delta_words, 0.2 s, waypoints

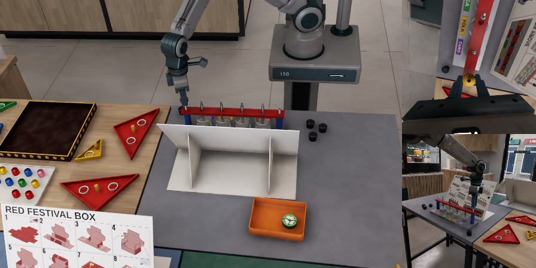R -168 1052 1270, 1 100 -1, 14 -1 -99, 29. Base. Camera 1202, -7 69 72, 99 10 0

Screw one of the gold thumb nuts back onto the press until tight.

R right 2 down 21 away 1 cw 1 close 10 B500500500
